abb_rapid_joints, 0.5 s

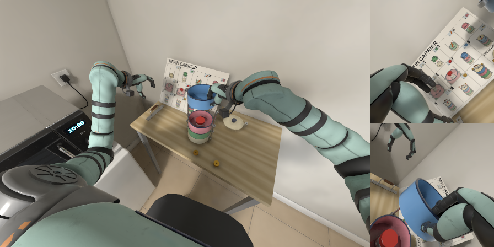R joints 69 31 -48 112 69 -82 63, 462 65 288, 22 22 -95, 66 68 32, 0, tips 13 34 103, 18 43 104, 5 44 105. L joints 25 33 22 115 79 -110 31, 494 366 253, 30 -6 -95, -93 20 -31, 56, tips 13 -5 104, 18 -73 105, 3 -74 105. Torso joints 354. Base. Head 20 47. Camera 84 29 592, 61 23 -76, 34 -94 -1
T_ROB_R: MoveAbsJ [69.0,31.3,-47.9,111.9,69.0,-82.5,62.9], vmax, fine, tool0;
T_ROB_R: g_MoveTo 0.0;
T_ROB_R: Set_thumb [13.4,34.0,103.3];
T_ROB_R: Set_index [17.7,42.8,104.4];
T_ROB_R: Set_middle [4.9,44.2,105.1];
T_ROB_L: MoveAbsJ [25.1,33.0,22.3,115.2,79.3,-110.1,30.6], vmax, fine, tool0;
T_ROB_L: g_MoveTo 56.0;
T_ROB_L: Set_thumb [12.8,-4.7,104.4];
T_ROB_L: Set_index [18.2,-73.1,105.1];
T_ROB_L: Set_middle [3.1,-73.5,105.3];
Set_torso [353.9];
Set_base [0.0,0.0,0.0];
Set_head [20.0,47.2];

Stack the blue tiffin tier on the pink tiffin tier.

T_ROB_R: MoveAbsJ [61.4,30.9,-48.9,114.7,56.8,-76.9,62.3], vmax, fine, tool0;
T_ROB_R: Set_thumb [17.7,64.0,84.8];
T_ROB_R: Set_index [15.6,23.2,92.8];
T_ROB_R: Set_middle [4.0,30.3,96.2];
T_ROB_L: g_MoveTo 55.9;
T_ROB_L: Set_thumb [12.8,-4.8,104.4];
T_ROB_L: Set_index [18.2,-73.2,105.1];
T_ROB_L: Set_middle [3.1,-73.4,105.3];
Set_base [0.1,0.1,0.0];
Set_head [19.9,47.2];
